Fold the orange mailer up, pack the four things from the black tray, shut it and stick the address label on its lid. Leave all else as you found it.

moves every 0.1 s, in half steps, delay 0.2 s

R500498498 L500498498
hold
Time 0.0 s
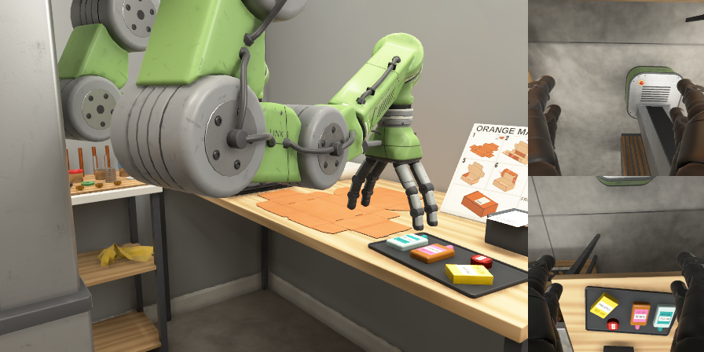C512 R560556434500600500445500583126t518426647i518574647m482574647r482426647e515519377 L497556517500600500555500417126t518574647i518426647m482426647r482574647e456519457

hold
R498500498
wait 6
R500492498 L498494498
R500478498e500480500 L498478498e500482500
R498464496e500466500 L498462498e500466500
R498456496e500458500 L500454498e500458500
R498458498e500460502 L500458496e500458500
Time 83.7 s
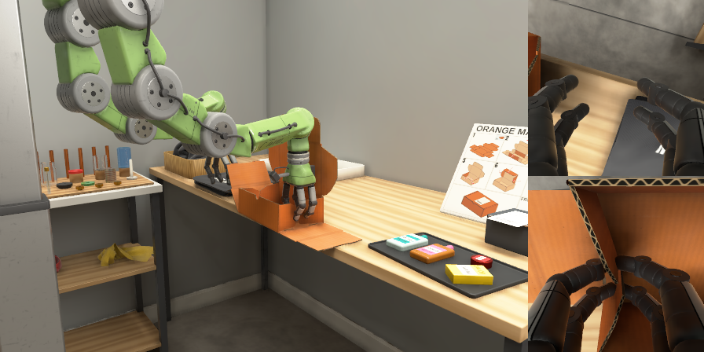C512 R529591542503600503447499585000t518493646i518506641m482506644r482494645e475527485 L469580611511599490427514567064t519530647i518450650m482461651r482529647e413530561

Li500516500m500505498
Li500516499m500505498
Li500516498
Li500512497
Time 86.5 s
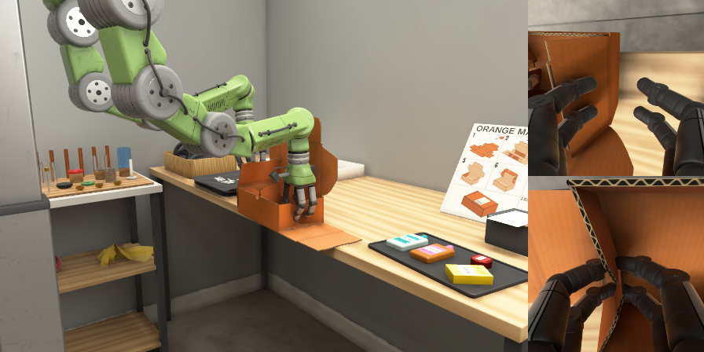C512 R529591542503600503447499585000t518493646i518506641m482506644r482494645e475527485 L495566591514596478451526583043t519530647i518471646m482470647r482529647e427521562

L520530476m500494501
L515536483
L509542489500500502500m500495500
L506548496m500496500
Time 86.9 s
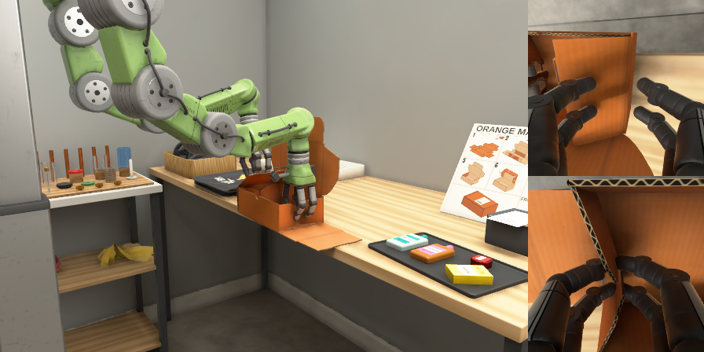C512 R529591542503600503447499585000t518493646i518506641m482506644r482494645e475527485 L499570585514596477451527583043t519530647i518471646m482470647r482529647e428522559

L504550500m500499499
L504552502m500502499
L502552502i500500501m500503500
L502554502i500500502m500503500
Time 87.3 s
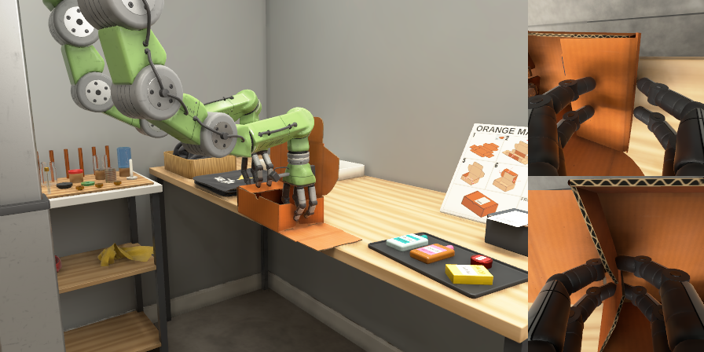C512 R529591542503600503447499585000t518493646i518506641m482506644r482494645e475527485 L500578584513596477451526583043t519530647i518470646m482467647r482529647e428525558

L500554504i500501502
L500540504i500503501m500503500
L500522504i500505500m500504500
Li500506499m500505501
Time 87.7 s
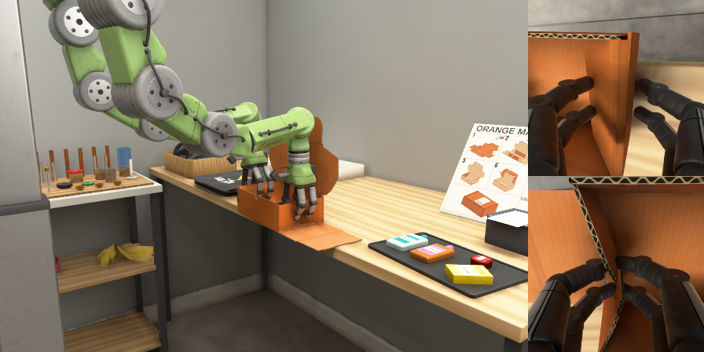C512 R529591542503600503447499585000t518493646i518506641m482506644r482494645e476527485 L500588583513596477451527583045t519530647i518469648m482469646r482529647e427528557

L502506504i500506497m500505501
Li500504498m500503501
Li500501498m500501500
hold
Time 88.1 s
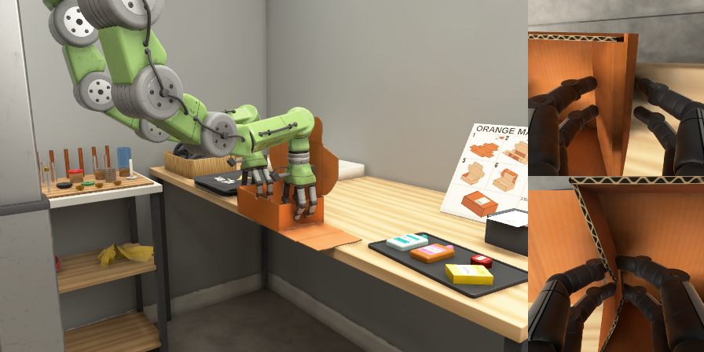C512 R529591542503600503447499585000t518493646i518506641m482506644r482494645e476527485 L500589583513596477451526583042t519530647i518472647m482473647r482529647e427528557

Lt500496500i500499500m500502499r500496500
L500504504502500502500t500495500i500499501m500502499r500495500
L498502504504500504500t500495500i500499501r500495500
L498502502504500504500t500495500m500502499r500495500
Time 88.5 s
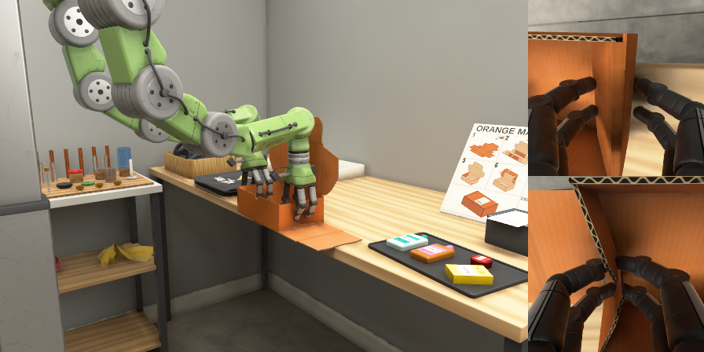C512 R529591542503600503447499585000t518493646i518506641m482506644r482494645e476527485 L500589583513597478451526583041t519528647i518471646m482472647r482528647e427528557

L498502502504500504500t500495500m500501499r500495500
L496504502504500504500t500495500r500495500
L496504502504500504500t500495500m500501500r500495500
L498502502504500506500t499500500i500501500m500501500r500495500
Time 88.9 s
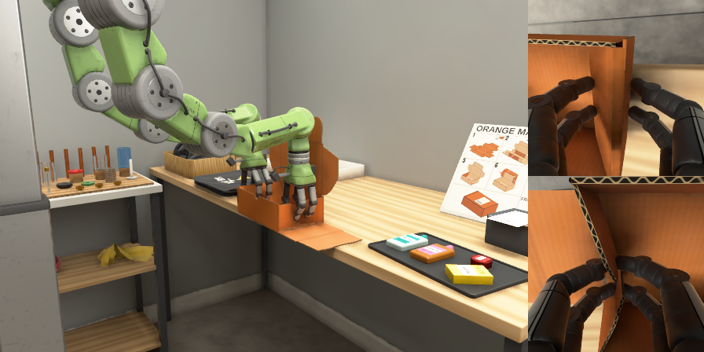C512 R529591542503600503447499585000t518493646i518506641m482506644r482494645e476527485 L499589583511598481451522584037t519522647i518469647m482470647r482522647e427529556

L498502502504500506500t500498499i500503499m500503499r500498499
L498502502504500504500t500487495i500520495m500519495r500483493
L498502502506500503500t500477490i500534487m500534487r500469484
L498500502506500503500t500474486i500539482m500539482r500464478
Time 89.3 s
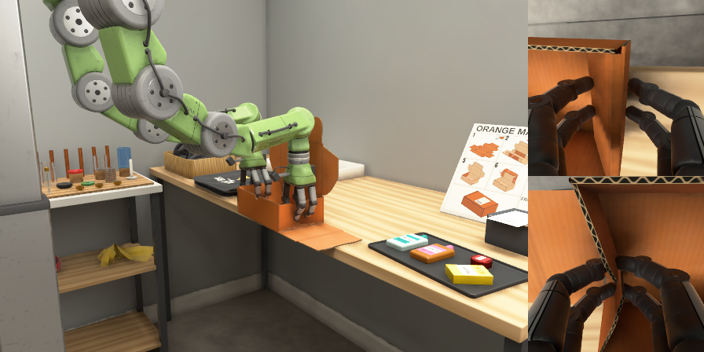C512 R529591542503600503447499585000t518493646i518506641m482506644r482494645e476527485 L498589584509598485450517585034t518519646i518469647m482469647r482519647e427529555

L502498500504500502500t500479488i500525488m500525488r500469481
L504498498504500502500t500480490i500521491m500521491r500470483
L504496498504500502500
Li500522490
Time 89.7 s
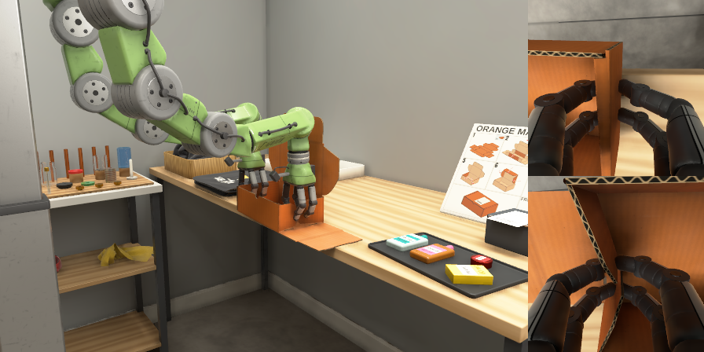C512 R529590542503600503447499585000t518493646i518506641m482506644r482494645e475527485 L496589584506599489449512585004t518508642i518488641m482488641r482508642e426529554

Li500523489m500522489r500470481
hold
hold
L506506498
L506512498498502500500
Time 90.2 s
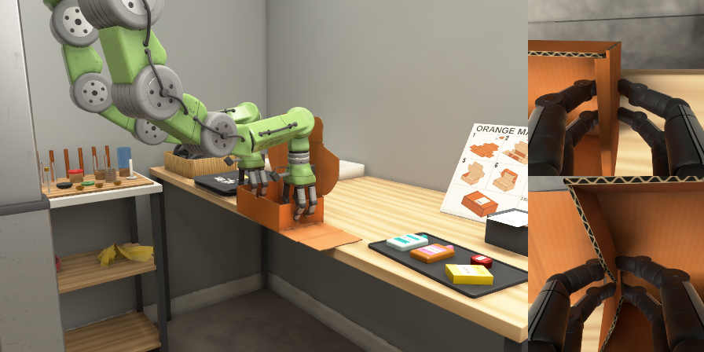C512 R529590542503600503447499585000t518493646i518506641m482506644r482494645e476527485 L496589584505599491449510585004t518507643i518487643m482488643r482507643e426529553

L508514497
L508516497
L508522497
L508528497
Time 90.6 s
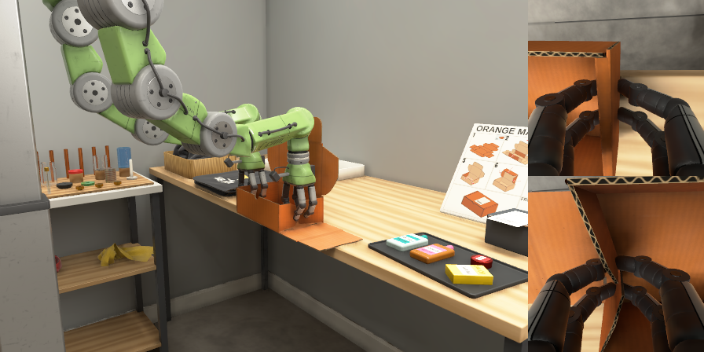C512 R529591542503600503447499585000t518493646i518506641m482506644r482494645e476527485 L496590584505599491449511586003t518507643i518487643m482488642r482507643e426529553

Li500525487m500525487r500471482
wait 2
L506536498
L506544498
L506544498498500502500
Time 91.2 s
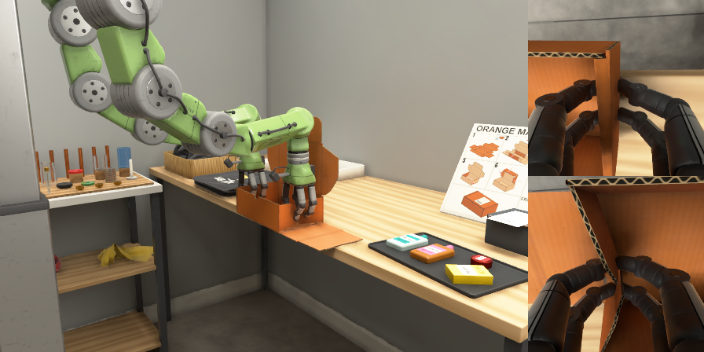C512 R529591542503600503447499585000t518493646i518506641m482506644r482494645e476527485 L496590584506599491449511586003t518506643i518487642m482488642r482507643e426530554

hold
hold
R494538497495502508500t500514493i500487494m500481490r500521490
R494532498t500501500i500499500m500499500r500501500
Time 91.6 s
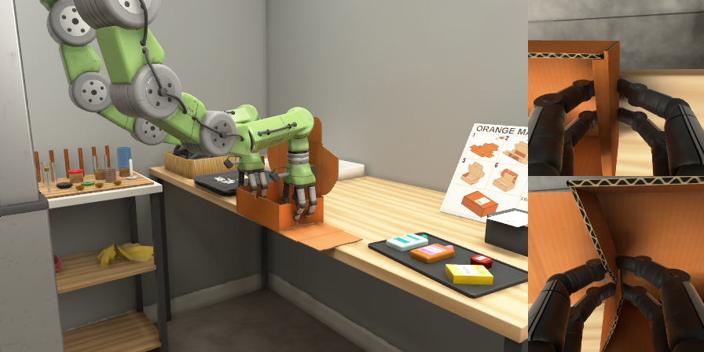C512 R529591542503600503447499585000t518493646i518506641m482506644r482494645e476527486 L496590585506599492450510586003t518506642i518487641m482488642r482507642e426530554

R492526499497502508500t500499500i500501500m500501500r500499500
R494520498497504506500t500499500
R506506496t500498499i500501500m500502500r500500499 L503542494
R511500489t500498499i500502500m500502500r500499499
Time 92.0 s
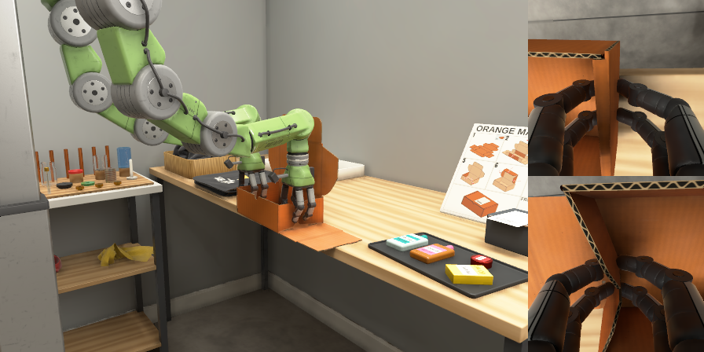C512 R528592542501600501449499586001t517492646i518508641m482508645r482491646e476527486 L496591585506599491450511586003t518505642i518487641m482487642r482506642e426530554

R515498485t501489500i500512503m500510501r500490500
R517498485t501484501i500520504m500516501r500484501
R517500487t501482501i500524504m500520501r500480501
R515494489t500482500i500524503m500520501r500481501
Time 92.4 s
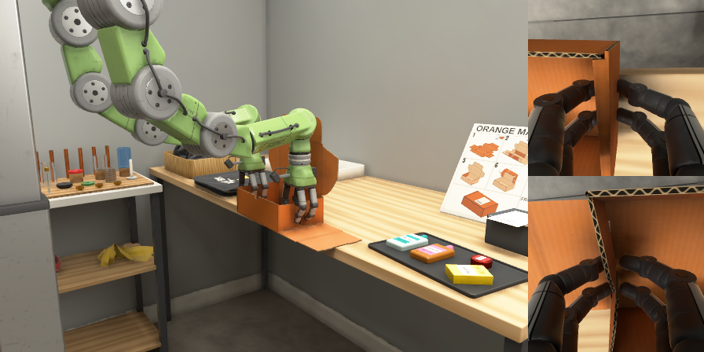C512 R529591539500600501449499586015t518484646i518515643m482514646r482486645e476527484 L496591585506599491450511586003t518505642i518487641m482487642r482506642e426530554

R511466493t500483499i500522501m500519500r500481500
R508438499t500482500i500521500m500519500r500481500
R506424505500500500500t500483500i500520500m500519500r500481500
R501426512500500498500t500482500i500519500m500519500r500481500
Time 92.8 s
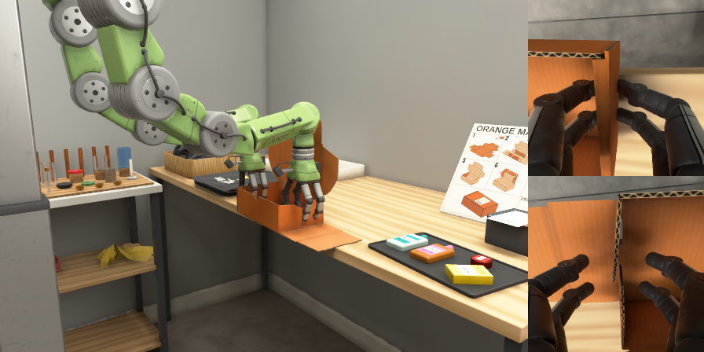C512 R531585536500600501449499586066t518461646i518543647m482537647r482463647e476527483 L496591585506599491450511586003t518505642i518487641m482487642r482506642e426530554

R493440537503500494500t500483500i500518500m500519500r500482500
R485458559507500487500t500483500i500518498m500518500r500482500
R480470572509500483500t500485500i500518495m500518499r500482499
R480478570511500483500t500484495i500517491m500517495r500482495
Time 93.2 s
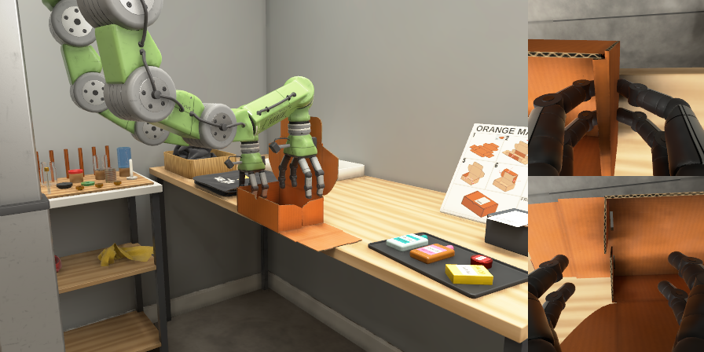C512 R529570541505600504449499586114t518438647i518568647m482561647r482439647e476523484 L496591585506599492450510586003t518505642i518487641m482487642r482506642e426530554

R490490545t500484493i500518489m500517492r500483492
R501500518502500498500t500482489i500519488m500518489r500483489
Rt500482486i500516489m500519487r500481487 L503542494
Rt500485487i500510493m500517488r500483488
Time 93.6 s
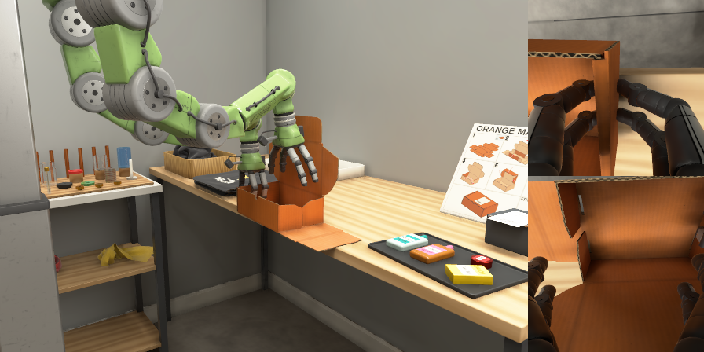C512 R525565552515599509449500586126t518417641i518589637m482583642r482417642e472523488 L496591585506599491450511586003t518505642i518487641m482487642r482506642e426530554

Rm500511492r500489492
hold
R508506503r500497498
R510508505
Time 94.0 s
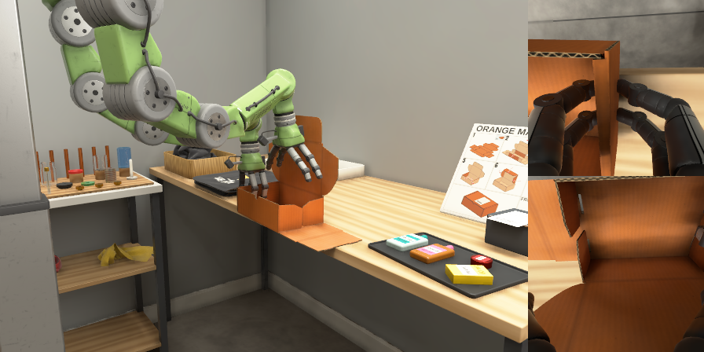C512 R525565552515598509449500586126t518400628i518602629m482600630r482400630e472523488 L496591585506599491450511586003t518505642i518487641m482487642r482506642e426530554

R513510507
R510510505m500502499
hold
hold
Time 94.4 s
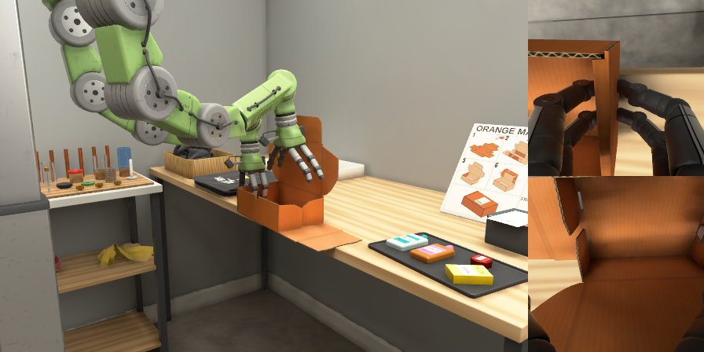C512 R526565553515598509449500586126t518400627i518602629m482601630r482398628e472523488 L496591585506599491450511586003t518505642i518487641m482487642r482506642e426530554

hold
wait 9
R509518517 L502532496t500485492i500522490m500522490r500476486
R511530531 L502524498498500502500t500490496i500515495m500515495r500483492
R511534537 L504514500t500494498i500510498m500510498r500487495
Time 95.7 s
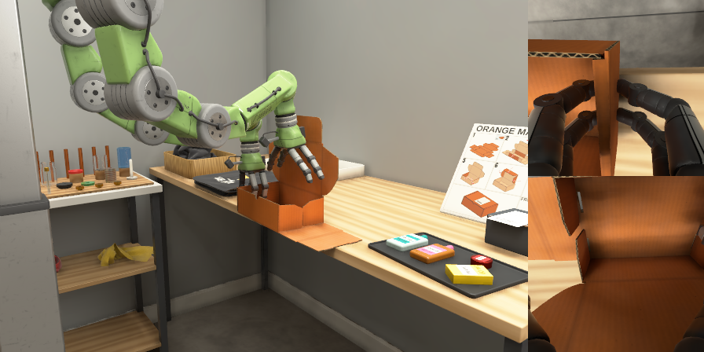C512 R526566553515598509449499586126t518400627i518602629m482603629r482398628e472523488 L496591585506599491450511586003t518505642i518487641m482487642r482506642e426530554

R507532538 L504508500500500500500t500496499i500507499m500506499r500491497
R505532534 L500508500t500498500i500504500m500504500r500493498
R501528532 L498510498t500499500i500503500m500503500r500495499
R491522533 Lt500500501i500502500m500502500r500497499
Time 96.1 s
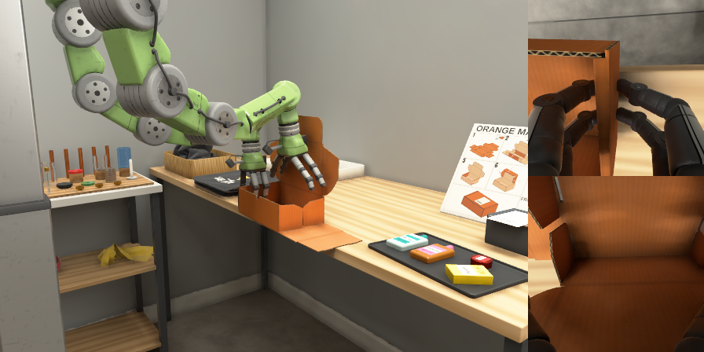C512 R528573561514599508449500586126t518400627i518602629m482603629r482398628e474522493 L497590585506599491450510586005t518506643i518485643m482486643r482506643e426530554

R483518534 L500512496t500501501r500499500
R484520523 Li500502499m500502499
R491520513 Li500501500m500501500r500500501
R496520502
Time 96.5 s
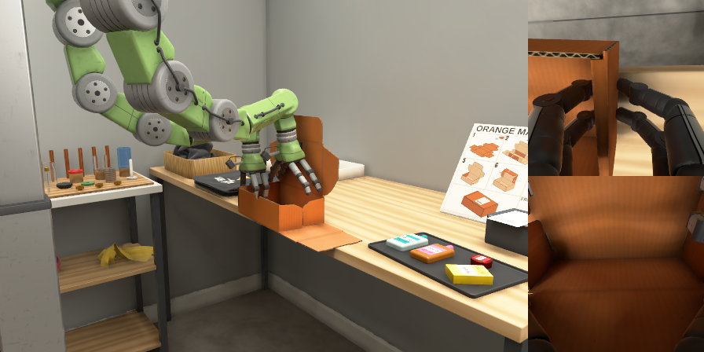C512 R526578568514599509449500586126t518400627i518602629m482603629r482398628e475521498 L497591585506599491450511586007t519507644i518484644m482485644r482507643e426530553

R498520496 Li500500501m500500501
R500524494 Lt500497500i500503500m500503500r500495499
R499528492i500497502
R499532492i500495504
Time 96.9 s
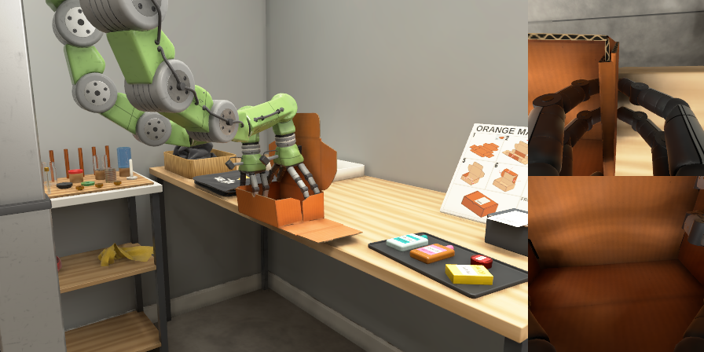C512 R526581569514598511449498586126t518400627i518605626m482603629r482398628e475521498 L497591585506599491450510586009t518508645i518484644m482484645r482508644e425530553

R499536490
R499538488492500495500i500492507
R499540488i500489509
R499536488i500486511
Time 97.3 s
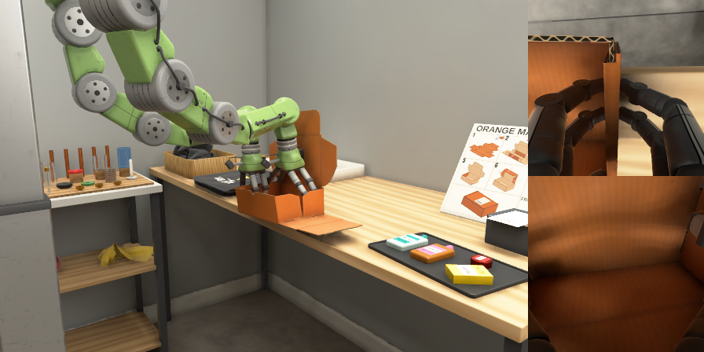C512 R526584570512598514449494586126t518400627i518609622m482603629r482398628e475522497 L497591586506599492450510586007t518508645i518485644m482485645r482508645e425530553

Ri500483513
Ri500481514
Ri500480514
R497528490i500480513 Lt500498499i500501500m500501500r500496499
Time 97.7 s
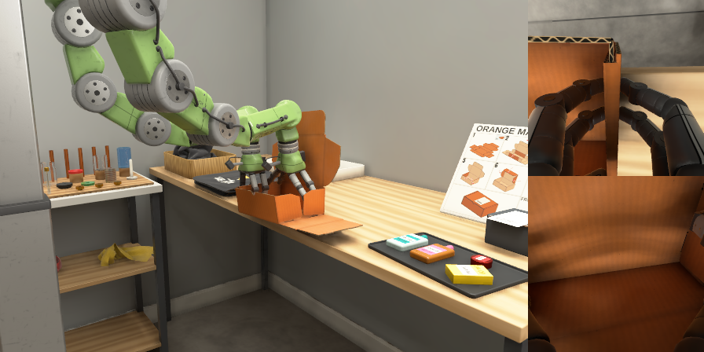C512 R526585570510598517449491585126t518400627i518610622m482603629r482398628e476523496 L497591585506599492450510586007t518508645i518485645m482485645r482508645e426530554

R495512492 L502502500t500499500r500499500
R496492494 L502502502t500501500i500499500m500499500r500501500
R503474488i500485509 L502500502t500502500r500502500
R512460475i500490506 L502496502t500503500i500499499m500499499r500503500
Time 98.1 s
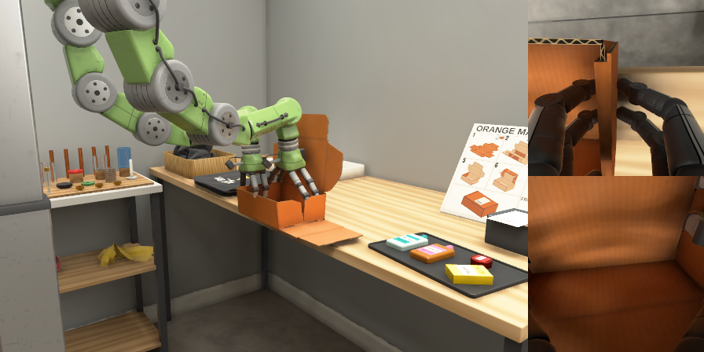C512 R526582570510598517449491585126t518400627i518602629m482603629r482398628e476523496 L497592585506599491450510586007t518507645i518484645m482484645r482508645e426530554

R524458450i500504498 L504494498502500502500t500503500i500498500m500498500r500503500
R534472421492502495500i500511494 L507494491506500503500t500508500i500494500m500494500r500508500
R530486403492506499500i500510494 L511494487508500503500t500515501i500487501m500487501r500514501
R524494398492508501500i500506496 L513494489506500503500t500519501i500482501m500482501r500519501
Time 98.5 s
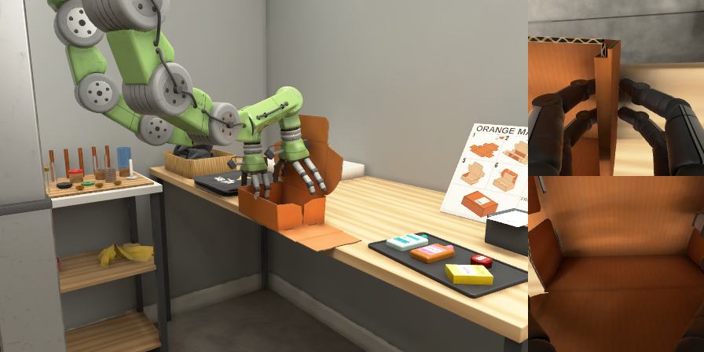C512 R530576562514599510449498586126t518400627i518594634m482603629r482398628e475522494 L498591586505600492450509586013t518511645i518482645m482483645r482511645e426529554

R522498398492508503500 L513496491506500503500t500520500i500480501m500480501r500521501
R520500402490508503500 L511498493506500503500t500519500i500479501m500480501r500521501
R518500400490508503500i500501499 L511498493506500503500t500517500i500481500m500481500r500519500
R518498400490508503500 L513496493506500503500i500488500m500489500r500513500
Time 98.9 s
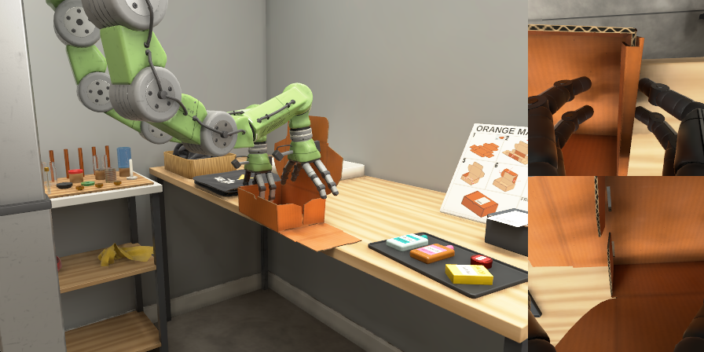C512 R536574540513599505454501589126t518400627i518602629m482603629r482398628e474526484 L501591584502600497450503587055t518534646i518462646m482463646r482532646e429528553

R518498400490508503500 L511496493506498503500t500506500i500496500m500496500
R518498398490508503500 L511496493508498503500i500501500m500501500
R518498398490508503500 L511496491508500505500i500504500m500503500
R518498406492508503500 L511496491506500505500
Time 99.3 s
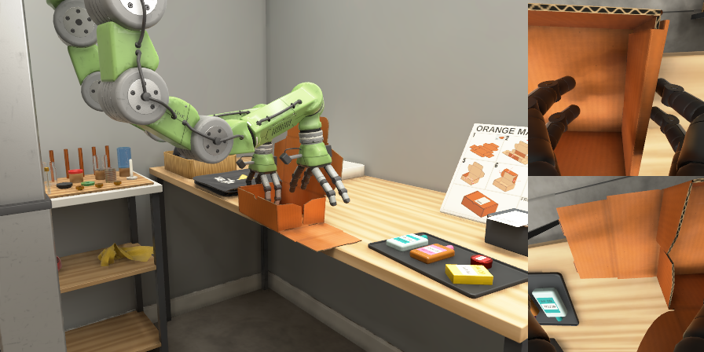C512 R539574519511599499459506591126t518400627i518602629m482603629r482398628e473528475 L504590583499600502449498586083t518547646i518448646m482449647r482547646e433527552

R511498443 L511496493506500503500
R502498480496502500500 L509498493506500503500
L508504495
L503512494
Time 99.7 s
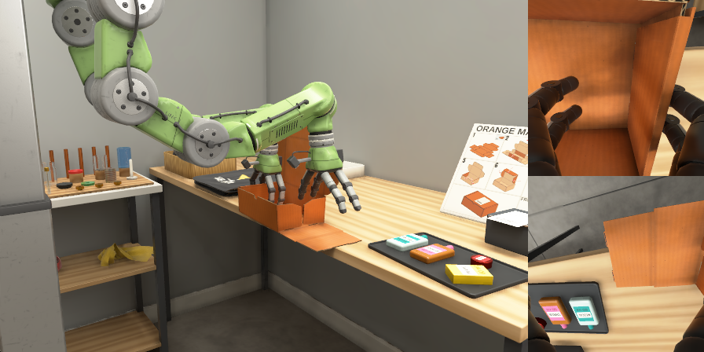C512 R543574504510599495462509592126t518400627i518602629m482603629r482398628e472529468 L506590581495600508450491586080t518548646i518452646m482452647r482548646e436525551

L501512492
L501512492
L502514494
L500514496
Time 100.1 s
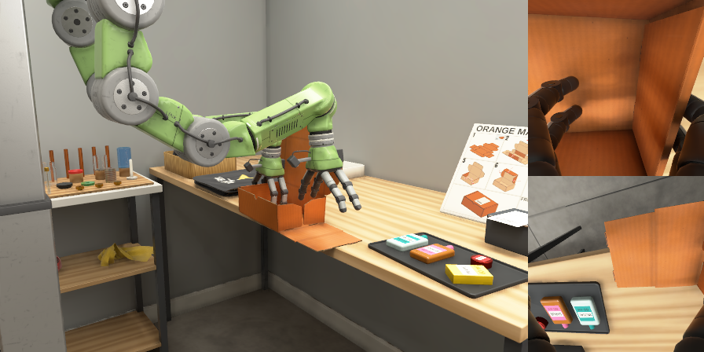C512 R543574504510599493463510592126t518400627i518602629m482603629r482398628e472529468 L508592580494599509450490586080t518548646i518452646m482452647r482548646e438524550

L498516498
L496520498
hold
Li500499501r500498501
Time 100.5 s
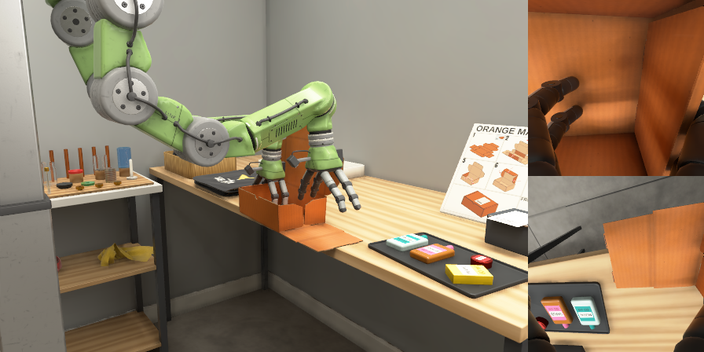C512 R542574503510599493463510592126t518400627i518602629m482603629r482398628e472529468 L508594579495600509450490586081t518549646i518452646m482453646r482549646e438525550

Lt500498501m500499501
Lr500497501
Lm500498501r500496501
L496520498t500498500
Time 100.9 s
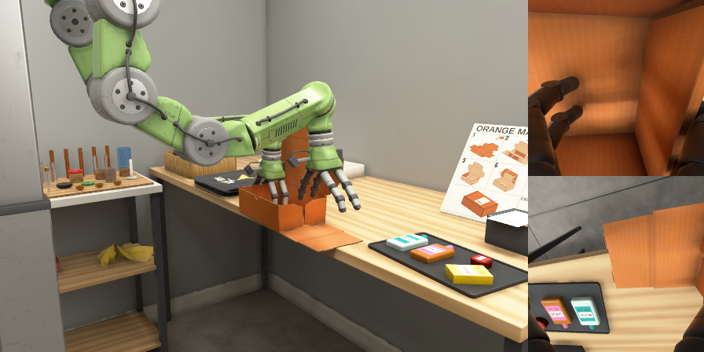C512 R542574503510599493463510592126t518400627i518602629m482603629r482398628e472529468 L508594580496600508450491586080t518549647i518452646m482453646r482550646e439525550

R498498500 Lr500496501
R496496498 Lr500496500
R496496498
Li500499501r500496500
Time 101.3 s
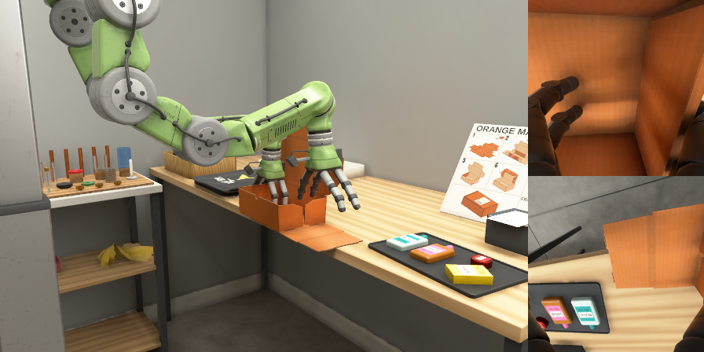C512 R542574503510599493463510592126t518400627i518602629m482603629r482398628e472529468 L508594580496600508450491586080t518548647i518452646m482453647r482549647e439525550

hold
hold
R497520460500510502500 Lm500498500
R493542420498518504500
R492550406498522506500
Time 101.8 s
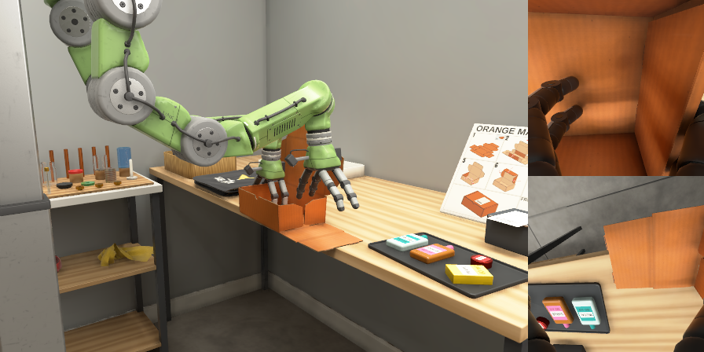C512 R541573503510599493463510592126t518400627i518602629m482603629r482398628e472529468 L508594580496600508450491586080t518548647i518452646m482453647r482548646e439525550

R494548408498522506500e477512466
R494548408498522506500e489500483 Lt500499499m500497500e500510496
R492550408498522506500e480514472 Le500510496
R490550406506524503500 Lm500497501
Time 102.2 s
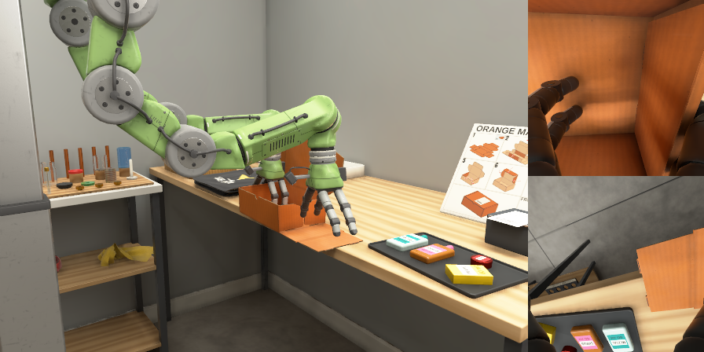C512 R540583484505600492477509597126t518400627i518602629m482603629r482398628e467532460 L508594580496600508450491586080t518548647i518452646m482452646r482548646e439524550

R491552412512524501500
R493564434516520501500
R495574460516514501500 Lt500499501
R499576490514506501500 Li500499501
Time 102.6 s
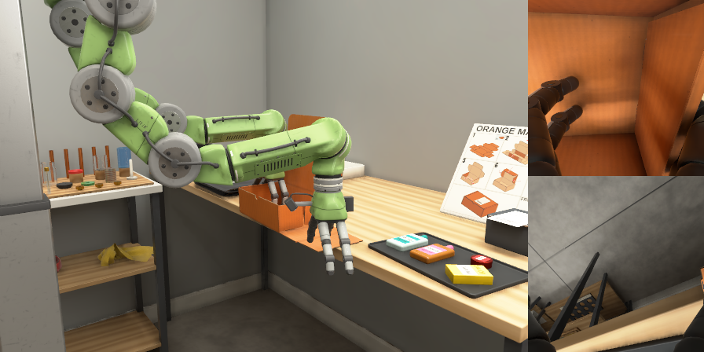C512 R538594464501600497494503600126t518400627i518602629m482603629r482398628e462536454 L508594580496600507450492586080t518548646i518452646m482452647r482548646e439525550

R501574514512502499500
R503548538
R505518556
R505502564 Lm500496500
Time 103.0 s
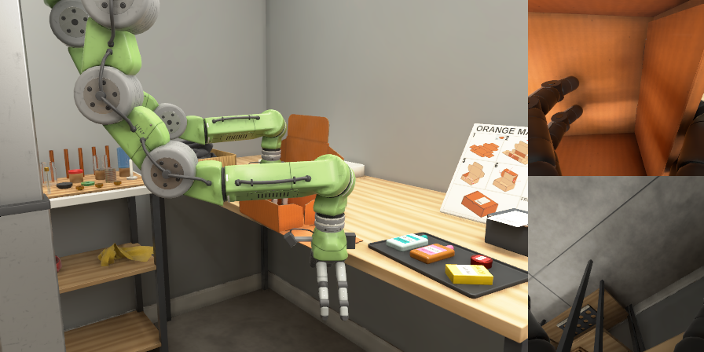C512 R537610461499600509501491600126t518400627i518602629m482603629r482398628e461540452 L508594580496600507450492586080t518548647i518452647m482452647r482548646e439525550

R503496562 Lr500497501
R502480548502500500500
R500462530
R498452520 Li500499501
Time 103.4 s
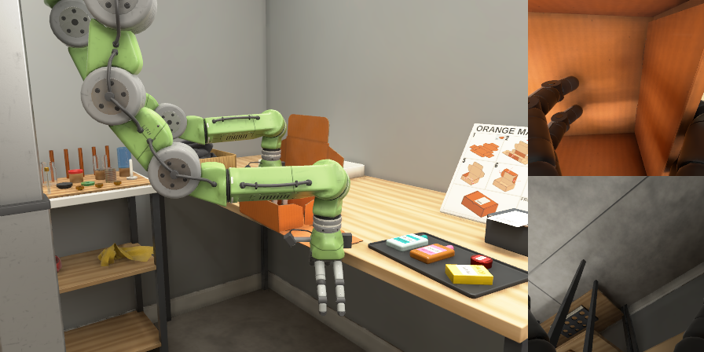C512 R538612473500600508501492600126t518400627i518602629m482603629r482398628e463540454 L508594580496600507450492586080t518548647i518452647m482452647r482548647e439525550

R497448516
R499444518500498502500
R500444524 Lt501499500
R505444534504494502500
